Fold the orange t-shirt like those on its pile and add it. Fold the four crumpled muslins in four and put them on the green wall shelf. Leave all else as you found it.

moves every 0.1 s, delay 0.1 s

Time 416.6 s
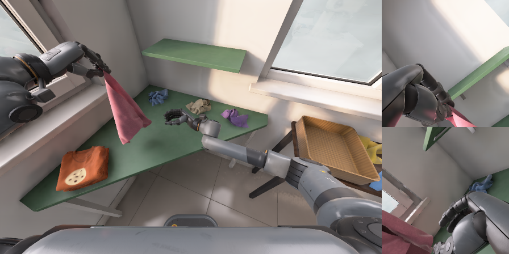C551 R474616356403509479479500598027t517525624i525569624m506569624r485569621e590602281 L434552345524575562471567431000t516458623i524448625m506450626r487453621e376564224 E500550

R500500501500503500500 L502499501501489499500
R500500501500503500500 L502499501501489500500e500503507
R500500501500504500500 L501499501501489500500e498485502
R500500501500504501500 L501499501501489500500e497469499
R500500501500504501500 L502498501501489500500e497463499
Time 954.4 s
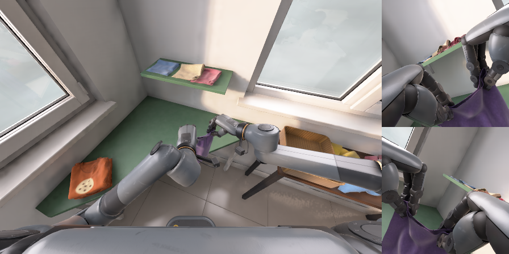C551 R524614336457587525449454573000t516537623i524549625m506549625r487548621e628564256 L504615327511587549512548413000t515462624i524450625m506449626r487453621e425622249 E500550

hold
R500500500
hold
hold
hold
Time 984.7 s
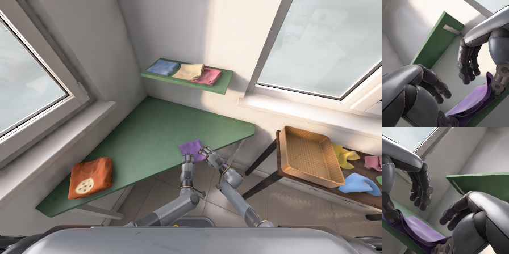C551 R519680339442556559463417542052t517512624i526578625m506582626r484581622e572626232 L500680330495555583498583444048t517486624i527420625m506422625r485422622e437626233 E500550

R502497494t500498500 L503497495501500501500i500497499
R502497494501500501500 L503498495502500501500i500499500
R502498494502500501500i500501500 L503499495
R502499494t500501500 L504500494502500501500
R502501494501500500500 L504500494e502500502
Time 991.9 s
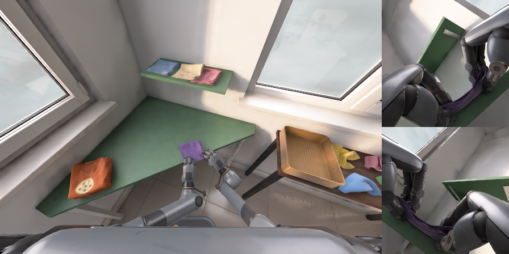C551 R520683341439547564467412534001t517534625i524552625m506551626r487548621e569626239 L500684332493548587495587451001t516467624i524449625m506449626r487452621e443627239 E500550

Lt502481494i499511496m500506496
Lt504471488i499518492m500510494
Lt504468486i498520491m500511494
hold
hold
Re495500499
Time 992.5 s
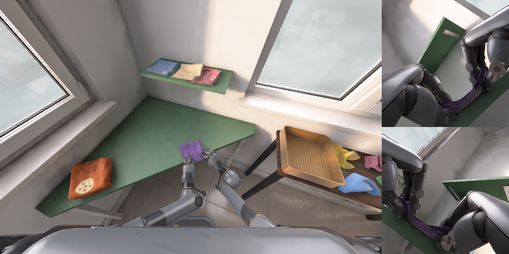C551 R520683341439547564467412534000t517534625i524551625m506551627r487548621e569626239 L500684332493548587495587451000t516465624i524449625m506450625r487452621e443627238 E500550

R501499500e487501498
Re483502498
R501500501500500499500e483501500
Re483501501
Re483500502
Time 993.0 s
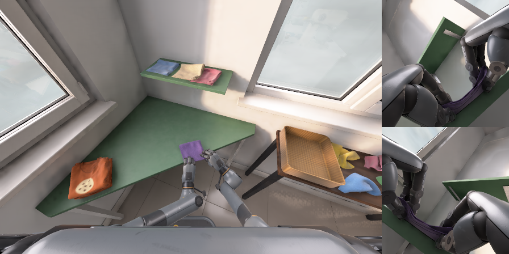C551 R520683341439548564466412534000t517534625i524551625m506551626r487548621e560627238 L500684332493548587495587451000t516465624i524449625m506450625r487452621e443627239 E500550

R501500500e485500501 L499499500
R501495501 L499496500
R500490501499500499500 L499491501499500500500
R499483502 L498484502498500499500
R498477502498500499500 L497478503498500499500
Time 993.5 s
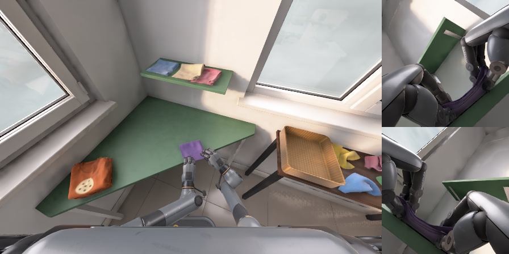C551 R520681341440549563466413535000t517534625i524551625m506551627r487548621e557627235 L500681332493549587495587451000t516465624i524449625m506450625r487452621e440627236 E500550

R497472505497500499500 L496473506498500499500e483498493
R495471507498501499500 L494471508498501499500e482497495
R492471510498502499500 L492471510498501499500e482496494
R490471511498502499500 L490471512498501499500
R489471511498501499500 L488472513498502499500
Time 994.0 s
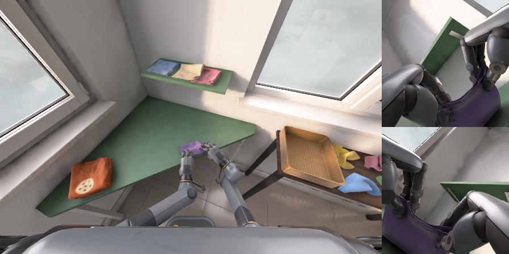C551 R517666345442553562464415540000t517534625i524551625m506551627r487548621e558627229 L497666336495553585497585447000t516465624i524449625m506450625r487452621e431625233 E500550

R488472510498502500500 L487473512498502500500
R486472508499502500500 L486473511498502500500
R486472505499503500500 L485473509498502499500
R485473504499503500500 L484473507499503499500e479493499
R484473503499504500500 L483473507499504500500e477491501
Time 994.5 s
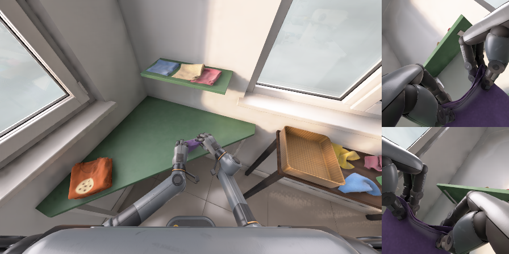C551 R510651349445556562465417544000t517534625i524551625m506551627r487548621e558627226 L490651342499556583495583444000t516465624i524449625m506450625r487452621e421622230 E500550

R483474503500505499500 L482474507500504500500e476490501
R482474502500505500500 L481475507500504500500
R482474502500505500500 L480475506500505500500
R481474502500505500500 L479475506500505500500
R481474502501505500500 L479475506500505500500
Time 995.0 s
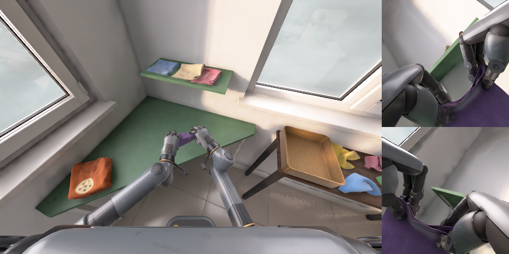C551 R501637351451557566469418548000t517534625i524551625m506551627r487548621e555626225 L480637345506556582490582444000t516465624i524449625m506450625r487452621e407615231 E500550

R481475501501505500500 L479475506500506500500
R480474501500505501500 L478474506500506500500
R480475502500505501500 L479475505500505500500
R481474502500505500500 L479475506500504500500
R481473502500504500500e534501531 L479475506500504500500
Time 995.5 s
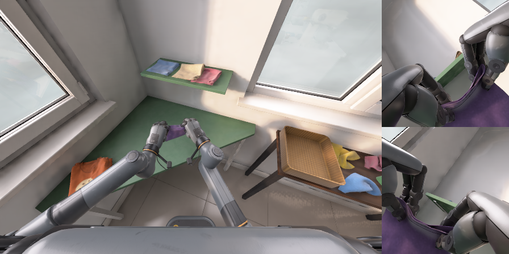C551 R490623352457556571474417550000t516534625i524551625m506551627r487548621e556627229 L470623348515556581485582445000t516465624i524449625m506450625r487452621e393602235 E500550

R481475502500504500500e535499538 L480475506500504500500
R482476502500504500500e523497538 L480476506500504500500
R481476501499504500500e515495537 L479475506500504500500
R479475500499504500500e509493537 L478475506500504500500
R480476501500504499500e503492537 L478475506500504500500
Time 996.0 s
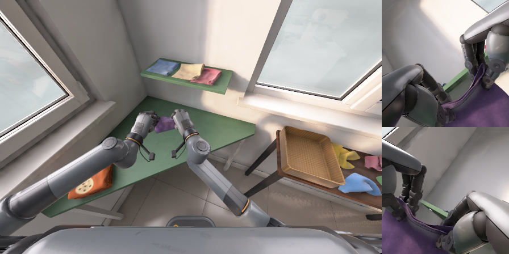C551 R480610353463556574478418552000t516534625i524551625m506551627r487548621e567625249 L459610351521557580481582447000t516465624i524449625m506450625r487452621e382585236 E500550

R481476502500504499500e499491537 L479475505500504500500
R481476502500504500500e495489537 L479475505500504500500
R480476501500504500500e493486537 L479476506500504500500
R479475501500504500500e490484537 L478475506500504500500
R480476501500504500500e488483535 L477476505501503500500e495474494
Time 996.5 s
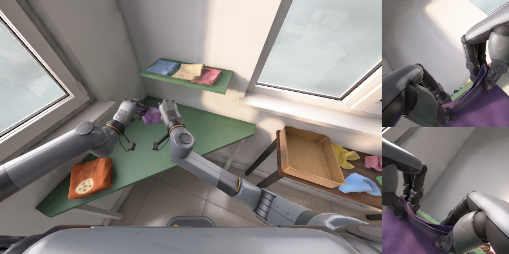C551 R469596354469556577482417553000t516534625i524551625m506551627r487548621e564618269 L448596354528557577476582448000t516465624i524449625m506450625r487452621e376569234 E500550

R482478501500504499500e487483531 L479478504501503500500
R484481500500503499500e487484526 L483481504500503500500
R488485500500502500500e490487519 L486486503e499488496
R493490501e493491513 L490490502500501501500e499492497
R497495500499501500500e496495506 L494495502e500497498
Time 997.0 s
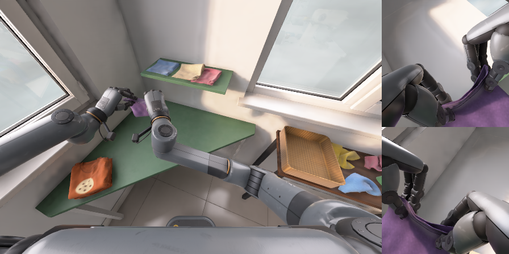C551 R460586355474556579485417554000t516534625i524551625m506551627r487548621e559611282 L440586355533557576474582450000t516465624i524449625m506450625r487452621e375561231 E500550

L497499501e500500499
R501499500 Le500501499
hold
hold
hold
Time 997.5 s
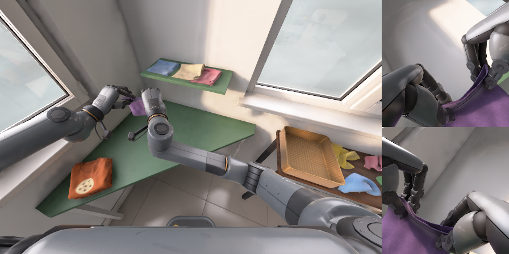C551 R459585355475557579486418555000t516534625i524551625m506551627r487548621e558610283 L439585355533557575473582450000t516465624i524449625m506450625r487452621e375561231 E500550

hold
hold
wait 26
B506500500
B520500500
B535500500
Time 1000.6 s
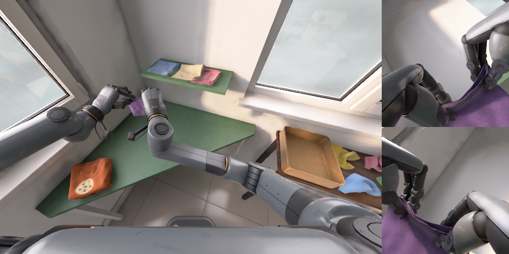C550 R459585355475556579486417554000t516534625i524551625m506551627r487548621e558611285 L439584356533556576473583451000t516465624i524449625m506450625r487452621e375561233 E500550

B547500500
B554500500
L499503505500500500500 B554500500
B549500500
B540500500
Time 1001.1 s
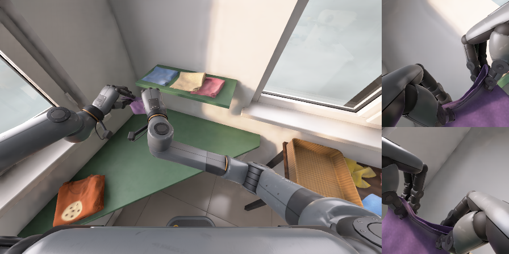C551 R460586354475557578486418555000t516534625i524551625m506551627r487548621e558610281 L439586355533557575473582450000t516465624i524449625m506450625r487452621e375561229 E500550

B526500500
hold
hold
hold
hold
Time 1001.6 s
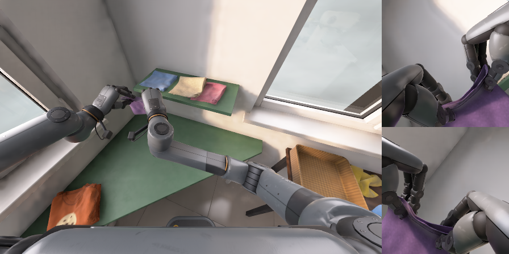C550 R459585355475556579485417555000t516534625i524551625m506551627r487548621e558610283 L439585356533556576473582450000t516465624i524449625m506450625r487452621e375561231 E500550

hold
R501502504500500500500
hold
hold
hold
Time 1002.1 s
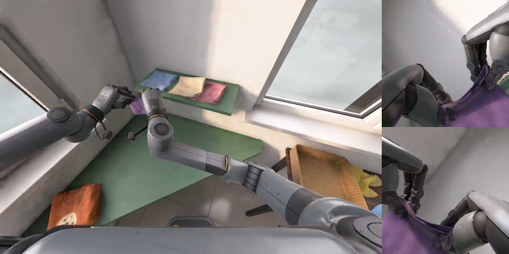C551 R459586355475556579486417555000t516534625i524551625m506551627r487548621e558610282 L439585355533557575473582450000t516465624i524449625m506450625r487452621e375561231 E500550

hold
R500500501 L500500501500500500500
hold
hold
hold
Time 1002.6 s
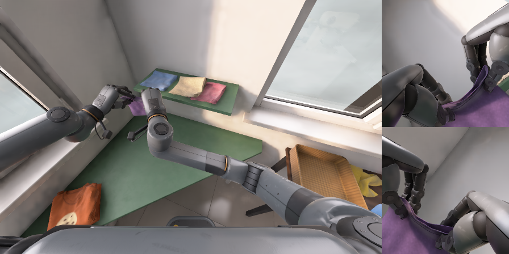C551 R459585355475556579486417554000t516534625i524551625m506551627r487548621e558610282 L440585355534557575473582450000t516465624i524449625m506450625r487452621e375561231 E500550

L500500499
hold
hold
hold
hold
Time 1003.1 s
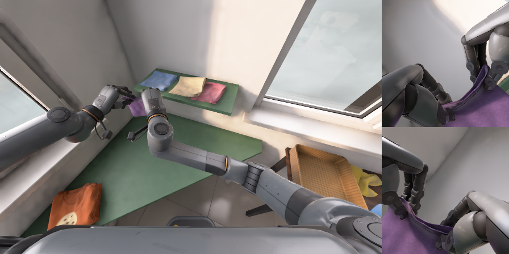C551 R459585355475556579486417554000t516534625i524551625m506551627r487548621e557610282 L440585355533556575473582450000t516465624i524449625m506450625r487452621e375561231 E500550

hold
hold
hold
hold
R500494500500501500500e498496505 L499494501500501500500
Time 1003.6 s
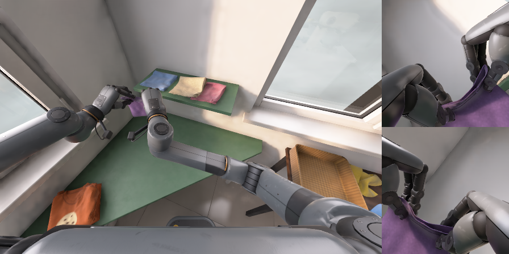C551 R459585355475556579486417554000t516534625i524551625m506551627r487548621e557610282 L440585355533556576473582450000t516465624i524449625m506450625r487452621e375561231 E500550

R498487500499503500500e495491510 L498487502499503500500
R497480501498504500500e490486516 L497480504499504501500
R497475502498505500500e488481520 L497474505499505501500
R497470504498507500500e487475524 L497470508498506500500
R497468506498507500500e486469526 L497468512497507500500
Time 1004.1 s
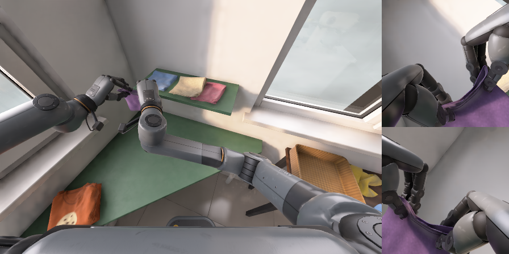C551 R458574356481558579491419557000t516534625i524551625m506551627r487548621e552602292 L439574358539558571469581451000t516465624i524449625m506450625r487452621e375554233 E500550

R497470508497507500500e487469524 L498470515498507501500e501489514
R498473510497507500500e487470520 L499472516498507501500e501497516
R500476511497506501500e489472516 L500476517497506500500
R500479512497506501500e491473514 L500479519497506500500
R502481517497506501500e490478510 L503481523498506501500
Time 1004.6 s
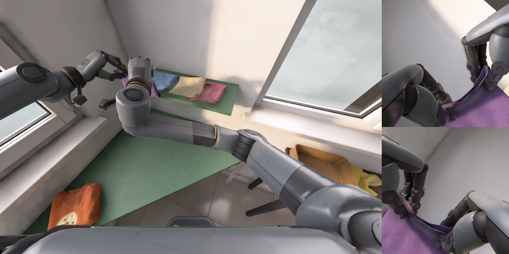C551 R457560361490562578500422562000t516534625i524551625m506551627r487548621e546586302 L438560366547562562462578451000t516465624i524449625m506450625r487452621e375550243 E500550

R504482523497506500500e491482507 L505482528498506501500
R507485528497505501500e496477510 L507484532497505501500
R508487530497505501500e500476510 L509487534497504502500
R510489531497504501500e500482507 L511490534497503502500
R511492531497502501500 L512492533497503501500
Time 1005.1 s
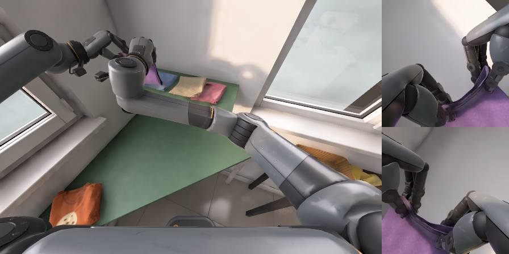C551 R461552376496567575507426567000t516534625i524551625m506551627r487548621e543574306 L442552383551567554456575450000t516465624i524450625m506450625r487452621e380553263 E500550

R511496530498501501500 L512496531498502501500
R510499529 L511499531499501501500
R511501529499500500500 L511500531499500501500
R512501530498500500500 L512501530499500501500
R513502530499500501500 L513501529
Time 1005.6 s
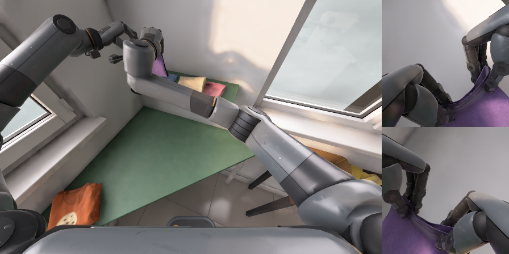C551 R466551392497569572509428569000t516534625i524550625m506551627r487548621e543571307 L447551400552569550453572449000t516465624i524450625m506450625r487452621e390557281 E500550

R514503530499500501500 L514502529499499501500
R515504530m500487493e505492503 L514502530
R516505530 L514503530499499501500
R515506528499499501500 L513504527
R513506525 L512505522500499501500
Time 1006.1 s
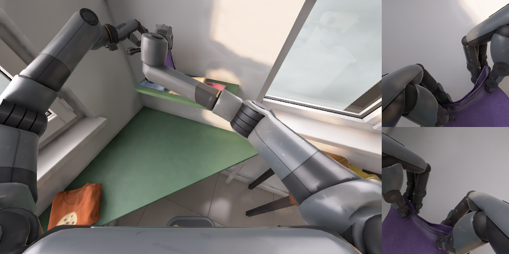C551 R473553408496571571510430571000t516534625i524550625m506551627r487548621e545567309 L454553416551571549453571447000t516465624i524450625m506450625r487452621e405557296 E500550

R510505519 L509504517
R507505512 L506503511
R504503506 L503501505
hold
hold
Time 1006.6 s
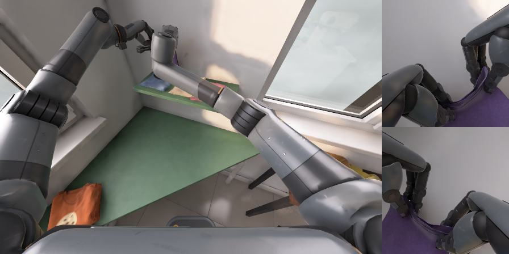C551 R476555414496571570510430571000t516534625i524550625m506551627r487548621e544567309 L457555421550571549453570447000t516465624i524450625m506450625r487452621e411556300 E500550

hold
L500500500
hold
hold
hold
hold
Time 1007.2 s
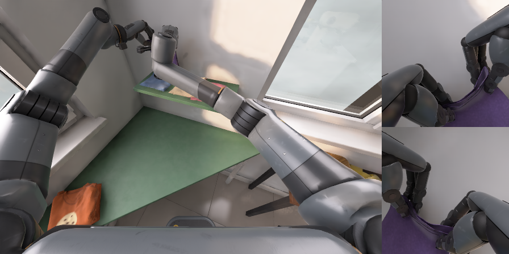C551 R476555414496571570509430571000t516534625i524550625m506551627r487548621e545567309 L457555421550571550453571447000t516465624i524450625m506450625r487452621e411556300 E500550

hold
hold
hold
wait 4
R501502501 L500502501
R501505503 L501505503
